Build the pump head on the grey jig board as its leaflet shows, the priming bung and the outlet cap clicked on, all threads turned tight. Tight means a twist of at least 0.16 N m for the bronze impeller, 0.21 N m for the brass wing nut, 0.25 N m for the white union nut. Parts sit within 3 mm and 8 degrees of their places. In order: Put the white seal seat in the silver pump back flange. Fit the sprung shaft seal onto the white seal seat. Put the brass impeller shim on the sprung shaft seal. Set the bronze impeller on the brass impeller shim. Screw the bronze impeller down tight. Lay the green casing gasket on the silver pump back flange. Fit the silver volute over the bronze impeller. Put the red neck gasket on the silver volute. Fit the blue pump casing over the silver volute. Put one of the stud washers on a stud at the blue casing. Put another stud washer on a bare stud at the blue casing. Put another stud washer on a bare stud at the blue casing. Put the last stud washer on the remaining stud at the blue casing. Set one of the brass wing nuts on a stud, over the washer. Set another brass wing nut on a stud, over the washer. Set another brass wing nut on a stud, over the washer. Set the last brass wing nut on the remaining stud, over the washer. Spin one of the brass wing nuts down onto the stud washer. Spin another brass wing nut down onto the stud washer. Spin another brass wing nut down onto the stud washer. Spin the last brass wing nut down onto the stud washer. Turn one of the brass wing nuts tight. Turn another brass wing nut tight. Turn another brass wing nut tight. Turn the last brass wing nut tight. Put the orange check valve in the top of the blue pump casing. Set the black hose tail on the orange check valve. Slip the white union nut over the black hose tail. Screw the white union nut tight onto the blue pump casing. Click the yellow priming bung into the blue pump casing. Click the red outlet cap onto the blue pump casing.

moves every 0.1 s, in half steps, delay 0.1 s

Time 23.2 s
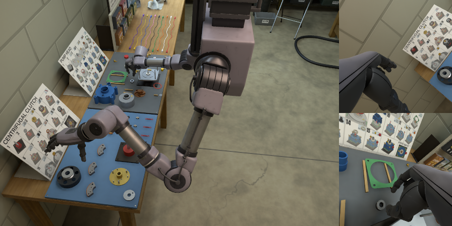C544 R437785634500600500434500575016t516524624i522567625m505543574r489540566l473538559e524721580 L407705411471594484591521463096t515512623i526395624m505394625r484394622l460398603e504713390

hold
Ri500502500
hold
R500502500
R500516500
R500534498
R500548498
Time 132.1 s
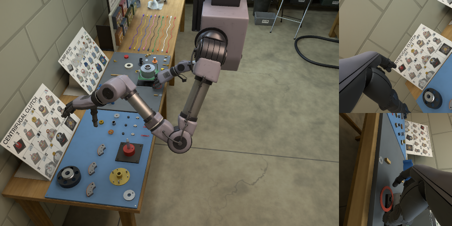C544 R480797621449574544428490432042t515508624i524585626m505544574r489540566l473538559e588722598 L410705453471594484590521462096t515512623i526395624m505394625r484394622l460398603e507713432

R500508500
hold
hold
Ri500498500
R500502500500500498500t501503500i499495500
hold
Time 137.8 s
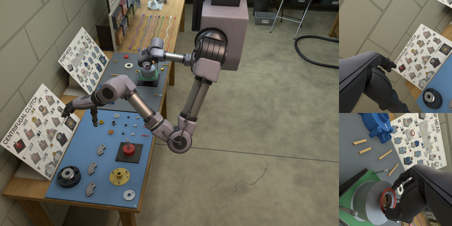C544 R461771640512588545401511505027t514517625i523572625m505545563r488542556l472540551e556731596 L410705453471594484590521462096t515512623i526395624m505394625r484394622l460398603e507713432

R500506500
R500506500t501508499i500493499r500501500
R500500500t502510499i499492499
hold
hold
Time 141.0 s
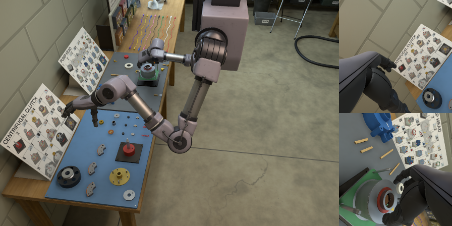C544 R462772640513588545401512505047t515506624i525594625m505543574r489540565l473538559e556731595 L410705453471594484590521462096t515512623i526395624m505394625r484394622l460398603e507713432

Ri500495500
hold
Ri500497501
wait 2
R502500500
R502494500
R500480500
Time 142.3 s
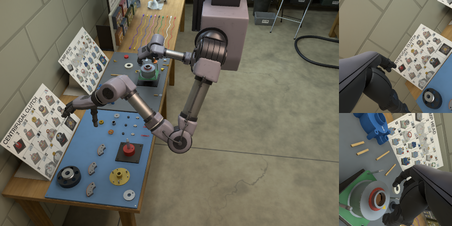C544 R462764640513588545401512505043t515506624i524585625m505543574r489540566l473538559e555731596 L410705453471594484590521462096t515512623i526395624m505394625r484394622l460398603e507713432

R500500500
hold
hold
Rt500498500i500503500m500500504
Rt500493501i501510501m500505522
Rt500486500i502516500m500527543
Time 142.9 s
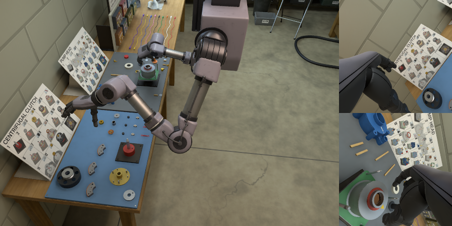C544 R462763640513588545401512505045t515505624i524588626m505543577r489540566l473538559e555731596 L410705453471594484590521462096t515512623i526395624m505394625r484394622l460398603e507713432

Rt500485498i501515498m500552543
Rt500489498i501509498m500554525
Rm500533506
Rm500516500
hold
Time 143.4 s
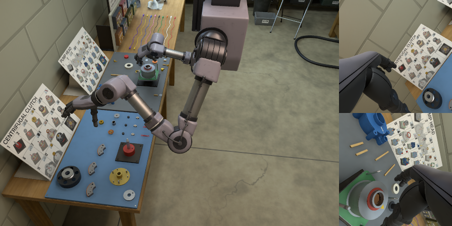C544 R462763640513588545401512505096t515487623i526605624m505603625r489540566l473538559e555731596 L410705453471594484590521462096t515512623i526395624m505394625r484394622l460398603e507713432

R498500500t500502500i500498500m500497500
R488502491498496501500t500505501i499495501m500490500
R472502480493492502500t500508501i499493500m500488500
R449504464489486503500t500509501i499493499m500489500
R429508449485480502500t500510501i499494499m500489500
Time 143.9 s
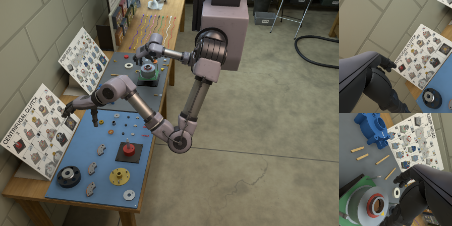C544 R457764637510590543401511501086t515494624i525596627m505594625r489540566l473538559e553731595 L410705453471594484590521462096t515512623i526395624m505394625r484394622l460398603e507713432

R416510439481478503500t500511500i499493499m500495500
R415508439481478503500t500506500m500496500
R413508438481476503500t500504500i500495500
R411510436479476501500t500501500i500499500m500499500
R411510438479476501500t500508500i500496500m500497499r500500499
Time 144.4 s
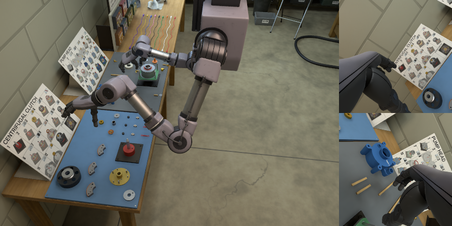C544 R434767619501596528403507478066t515506624i524587625m505585625r489540566l473538559e534730589 L410705453471594484590521462096t515512623i526395624m505394625r484394622l460398603e507713432

R413508438479476501500t500501500i500498500m500499500r500500501
R411510438480476499500t500501500m500499500r500500501
R411510438480476499500m500501501
R415508443480478497500
R423508447482480497500
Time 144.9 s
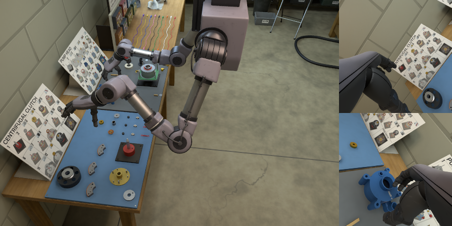C544 R410770602498600509410502456061t515509625i524585625m505585625r489540567l473538559e511721588 L410705453471594484590521462096t515512623i526395624m505394625r484394622l460398603e507713432

R439506457486484498500
R461504474492490498500
R484504490496496499500
hold
R502502500
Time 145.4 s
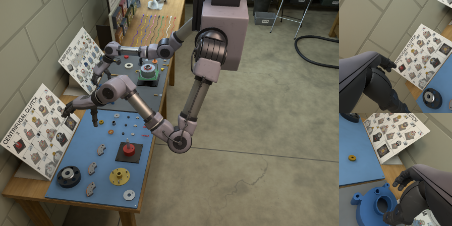C544 R398771593500600500415500447061t515509625i524585625m505585626r489540567l473538559e494710589 L410705453471594484590521462096t515512623i526395624m505394625r484394622l460398603e507713432

hold
R500502500
R500516500
R500534500
R500550500
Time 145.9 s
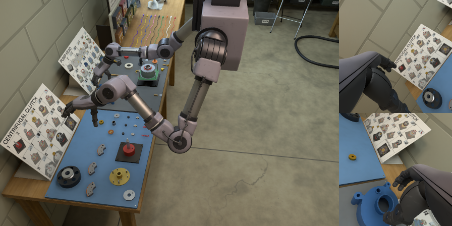C544 R398774593500600500415500447061t515509625i524585625m505585626r489540567l473538559e494709589 L410705453471594484590521462096t515512623i526395624m505394625r484394622l460398603e507713432

R500556500
R500542500
R500522500
R500510500
hold
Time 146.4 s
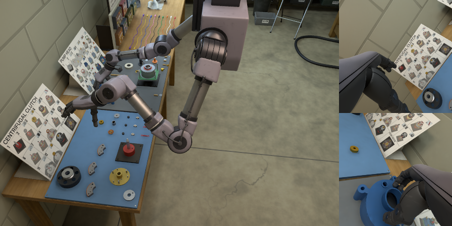C544 R398784593500600500415500447061t515509625i524585625m505585626r489540567l473538559e490706590 L410705453471594484590521462096t515512623i526395624m505394625r484394622l460398603e507713432

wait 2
Rt500501500i500498500m500498500
Rt500505500i499495500m500495500
Ri499495500m500495500
Rt500504500i500495500m500494500
Rt500504500i500495500m500494500
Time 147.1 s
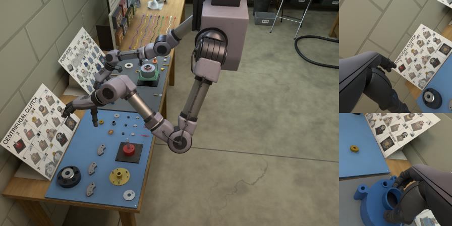C544 R398784593500600500415500447052t515513625i524580625m505580626r489540567l473538559e490705590 L410705453471594484590521462096t515512623i526395624m505394625r484394622l460398603e507713432

Rt500504500i500495500m500494500
Rt500504500i500495500m500498500
Rt500499500i500495500m500500499
Rt500507499i500497499m500495498r500500499
Rt501522495i499491498m500487496r500500497l500500498
Rt503536489i499484496m500482494
Rt504537488i499482496m500481494r500500497l500500497
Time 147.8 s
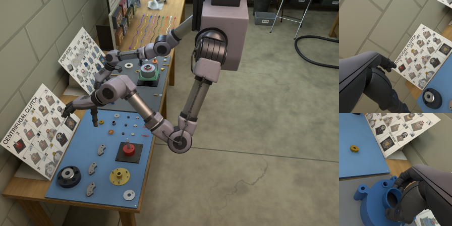C544 R399784593500600500415500447042t515518624i523575625m505575625r489540564l473538558e490705590 L410705453471594484590521462096t515512623i526395624m505394625r484394622l460398603e507713432

Rt503537488i498480495m500479493r500500497
Rr500500497l500500498
Rr500500497l500500498
Rr500500497l500500498
hold
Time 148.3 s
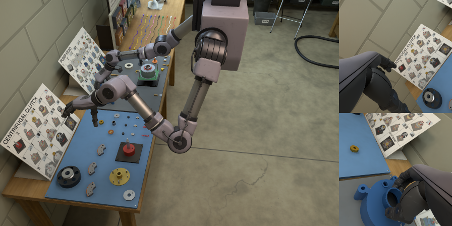C544 R399784593500600500415500447041t515518624i523574625m505575625r489540560l473538555e490706590 L410705453471594484590521462096t515512623i526395624m505394625r484394622l460398603e507713432

Rr500501498l500501498
R500494500
R500488500
R498472501r500501499l500501499
R496454501
R498434501
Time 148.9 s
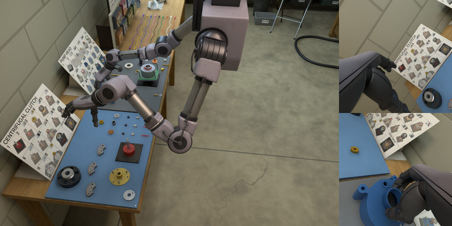C544 R399780593500600500415500447041t514518624i523574625m505575625r488542557l472539552e492708590 L410705453471594484590521462096t515512623i526395624m505394625r484394622l460398603e507713432

R498420500t505538487r500501499l500501499
R500412500
R500416502
R508424508
R519436515
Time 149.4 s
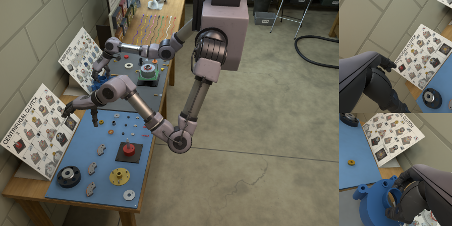C544 R399760593499600500415499447041t514518624i523574625m505575625r488543556l472540551e496711588 L410705453471594484590521462096t515512623i526395624m505394625r484394622l460398603e507713432

R536456528
R552476538
R563488545
R568492548
R566492548
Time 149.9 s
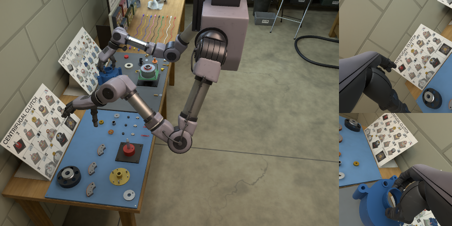C544 R410751601499600500415499447041t514518624i523574625m505575625r488543556l472540551e505717593 L410705453471594484590521462096t515512623i526395624m505394625r484394622l460398603e507713432

R568492550
R566492550
R568494550
R566494548
R568494548
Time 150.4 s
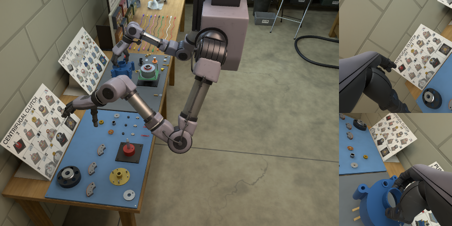C544 R429750614499600500415499447041t514518624i523574625m505575625r488543556l472540551e522724607 L410705453471594484590521462096t515512623i526395624m505394625r484394622l460398603e507713432

R566492548
R568492550
R566492550
R568492548
R566492548
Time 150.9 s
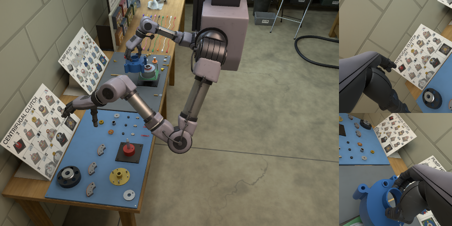C544 R447749627500600500415500447041t514518624i523574625m505575625r488543556l472540551e543720629 L410705453471594484590521462096t515512623i526395624m505394625r484394622l460398603e507713431

R565496546
R552504538
R540514529
R523518516
R509516506
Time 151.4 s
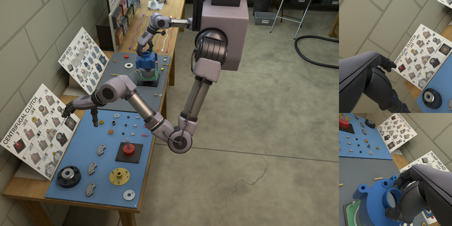C544 R463750638500600500415500447041t514518624i523574625m505575625r488543556l472540551e563703650 L410705453471594484590521462096t515512623i526395624m505394625r484394622l460398603e507713432

R501510502
hold
Rt506538487m500480493
hold
hold
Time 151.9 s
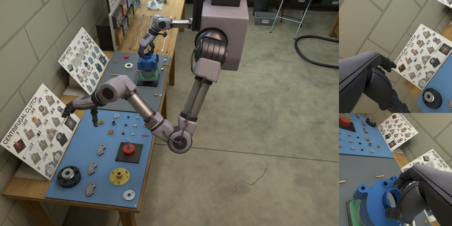C544 R464753639500600500415500447041t515518624i523574625m505575625r488543556l472540551e564703650 L410705453471594484590521462096t515512623i526395624m505394625r484394622l460398603e507713432

hold
hold
R498496501
hold
hold
hold
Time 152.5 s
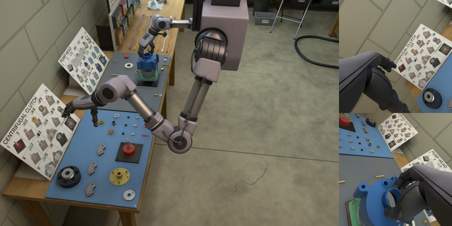C544 R464752639500600500415500447041t517518624i523574625m505574625r488543556l472540551e564703650 L410705453471594484590521462096t515512623i526395624m505394625r484394622l460398603e507713432

R500498500504498501500t503538487
R499502498512496503500
R499506496512496501500
R499508498506498500500
R500508502
R500508500
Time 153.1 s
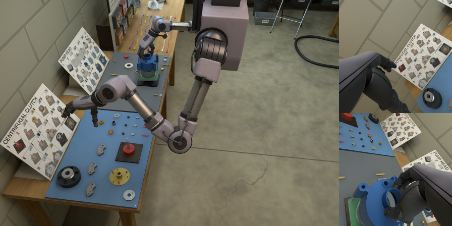C544 R463754638499600506417502445041t516518624i523574625m505574625r488543556l472540551e564707646 L410705453471594484590521462096t515512623i526395624m505394625r484394622l460398603e507713432

R500508500
R500508500
R500508500
R500508500t502538487m500481494
R500508502
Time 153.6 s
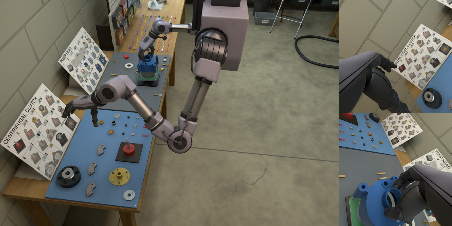C544 R464757638499600506417502445041t516518624i523574625m505574625r488543556l472540551e564709644 L410705453471594484590521462096t515512623i526395624m505394625r484394622l460398603e507713432

R500508502
R500508500
R500508500
R500508500
R500508500
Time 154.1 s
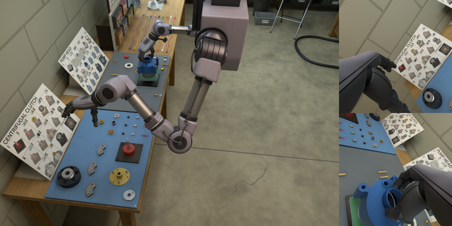C544 R464760639499600506416502445041t515518624i523574625m505575626r488543556l472540551e564711642 L410705453471594484590521462096t515512623i526395624m505394625r484394622l460398603e507713432

R500508500
R500508500
R500508500
R500508502
R500508502
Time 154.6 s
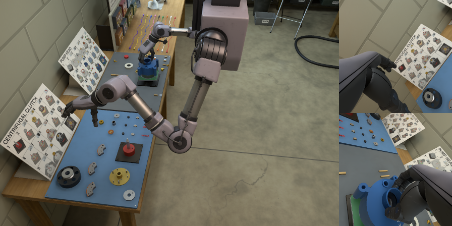C544 R464764638499600506416502445041t515518624i523574625m505575626r488543556l472540551e563713639 L410705453471594484590521462096t515512623i526395624m505394625r484394622l460398603e507713432

R500508500
R500508500
R498508500
R498508500
R500508500
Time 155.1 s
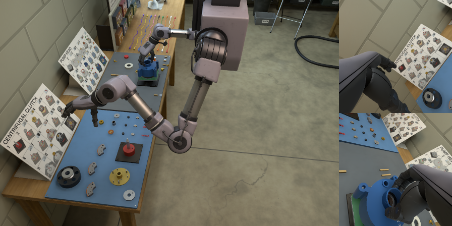C544 R464767639499600506416502445041t515518624i523574625m505575626r488543556l472540551e563714638 L410705453471594484590521462096t515512623i526395624m505394625r484394622l460398603e507713432

R500506502
R500508502
R500508500
R500508500
R498508500
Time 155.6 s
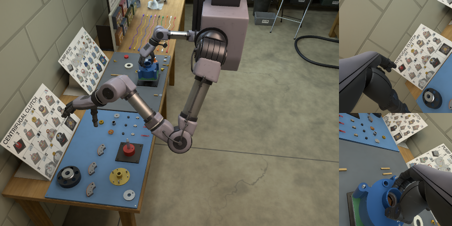C544 R464770639499600506416502445041t515518624i523574625m505575626r488543556l472540551e562715636 L410705453471594484590521462096t515512623i526395624m505394625r484394622l460398603e507713432

R498506500
R500504502
R500496500
R500496500
hold
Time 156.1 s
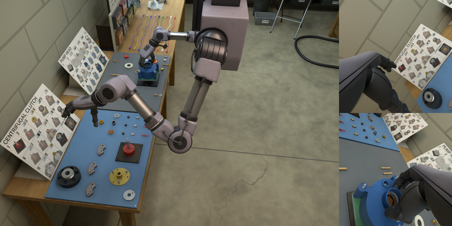C544 R464771638498600506416502445041t516518624i523574625m505574626r488543556l472540551e562716635 L410705453471594484590521462096t515512623i526395624m505394625r484394622l460398603e507713432

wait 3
R500500502t501524495i499489498m500488497
Rt500504500i500498500m500498500
Rt500499500i500501500m500501500
hold
Ri500501500m500501500
R500500500t500500499i500501500m500501500
Rt500497500i500504500m500504500
Rt499493499i501508500m500507499r500498504l500498503
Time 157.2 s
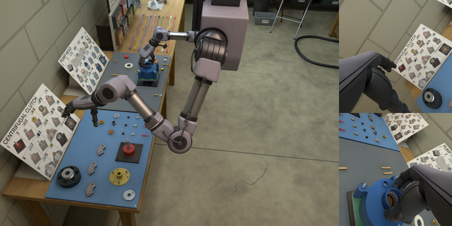C544 R464771639499600506417502445047t516515624i523576625m505577626r488543556l472540551e562716635 L410705453471594484590521462096t515512623i526395624m505394625r484394622l460398603e507713432

Rt499493500i501509500m500508499r500499505l501498505
Rt500496500i500505500m500504500r500499505l501498506
Rt500499500i500501500r500499506l500499505
Rt500501500
Rr500499503l500500502
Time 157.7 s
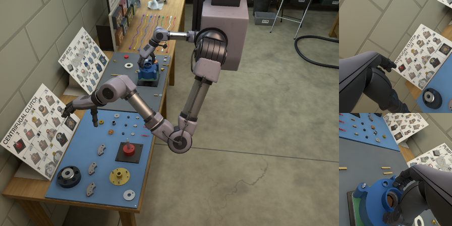C544 R464771639499600506417502445061t515508624i524585625m505584626r489540564l473538558e562716635 L410705453471594484590521462096t515512623i526395624m505394625r484394622l460398603e507713432

hold
Rr500500501
R500496500
R500486500
R500472500
R500464500
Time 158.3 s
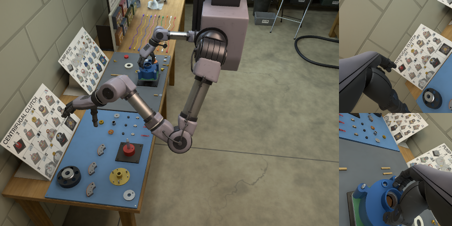C544 R464770639499600506417502445061t515509624i524585625m505584626r489540566l473538559e562716636 L410705453471594484590521462096t515512623i526395624m505394625r484394622l460398603e507713432

R500466500
R500474500
R500486500
hold
hold
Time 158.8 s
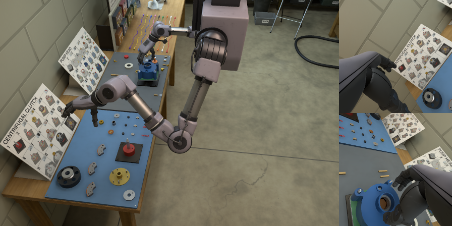C544 R464762639499600507417502445061t515509624i524585625m505584626r489540566l473538559e563712640 L410705453471594484590521462096t515512623i526395624m505394625r484394622l460398603e507713432

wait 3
Rt500497501i501504501m500491496
Rt500489501i501512501m500476485
Rt500483500i501514501m500463464
Rt500484498i501514498m500472458
Rt500490498i501508498m500486471
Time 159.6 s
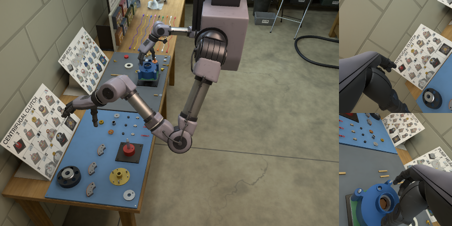C544 R464762639499600506417502445064t515498625i525597626m505557607r489540566l473538559e563712640 L410705453471594484590521462096t515512623i526395624m505394625r484394622l460398603e507713432

hold
Rm500499494
hold
R503502495500498500500t500502501i499493501
R509508482500492500500t500506501i499490501
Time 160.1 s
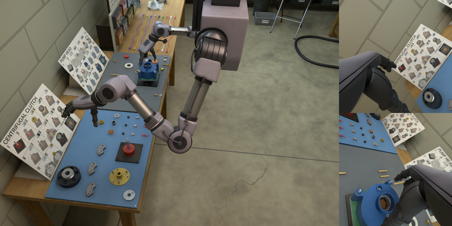C544 R464762639499600506417502445071t515488623i526605624m505543575r489540566l473538559e563712640 L410705453471594484590521462096t515512623i526395624m505394625r484394622l460398603e507713432

R518516463498482500500t500509501i499488501
R532524440496472499500t500511501i499490498
R540530424496464499500t500511501i499490493
R545536412496460499500i499490488
R546536409496458499500t500504496i499491487
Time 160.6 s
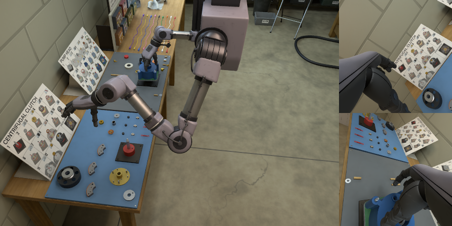C544 R470767626498600504429502429048t515501626i524586623m505543575r489540566l473538559e566716634 L410705453471594484590521462096t515512623i526395624m505394625r484394622l460398603e507713432

R548536409495456497500t500506491i499491491
R544538416497460495500t500508488i499491496
R537544429497466497500t500509487i499490499
R526550447497476497500t500509491i499495500
R513554474499488498500t500510496i499495500
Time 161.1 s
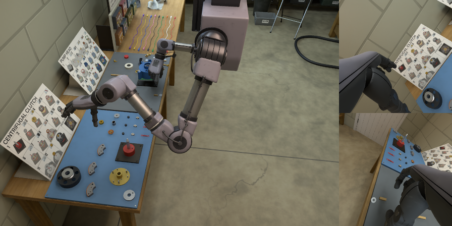C544 R482778603499600500460500408029t515513613i523570610m505543575r489540566l473538559e568726612 L410705453471594484590521462096t515512623i526395624m505394625r484394622l460398603e507713432

R504552491t500510499i499496500
R500538498500498500500t500505500
R500524500t500502500
Rt500501500
R500502502t500503500
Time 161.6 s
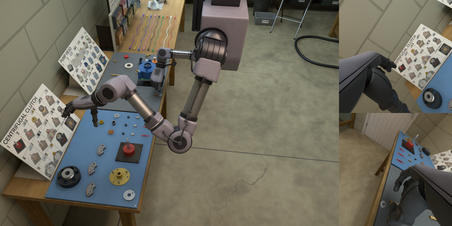C544 R484790599500600499466499406014t515524609i522564610m505543575r489540566l473538559e566728605 L410705453471594484590521462096t515512623i526395624m505394625r484394622l460398603e507713432

hold
Rt501502499i500497499m500500499r500500499
R500504500t500502500i500500501r500500501
R500514500t500502499i500498499r500500499
R500528498t500501500i500501500r500500501
R500544498i500501500
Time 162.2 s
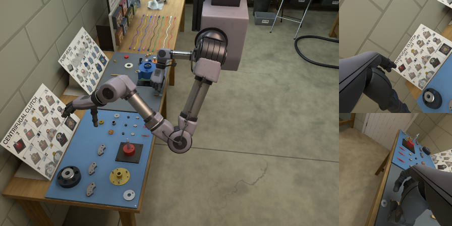C544 R484792599499600500466499406009t516529608i522563609m505543574r489540566l473538559e565729604 L410705453471594484590521462096t515512623i526395624m505394625r484394622l460398603e507713432

R500550500
R500540500
R498528500
R500516500r500500499
R500508500
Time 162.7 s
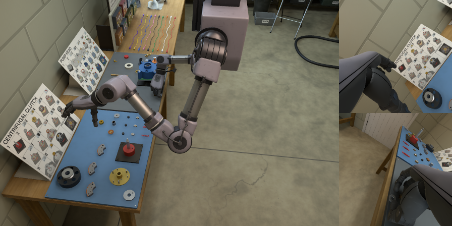C544 R484802599500600499466499406010t516529608i522564609m505543574r489540567l473538559e562729602 L410705453471594484590521462096t515512623i526395624m505394625r484394622l460398603e507713432

hold
hold
Rt500502500i500498500
Rt500504500i500495500
hold
Rt500499500i500500501
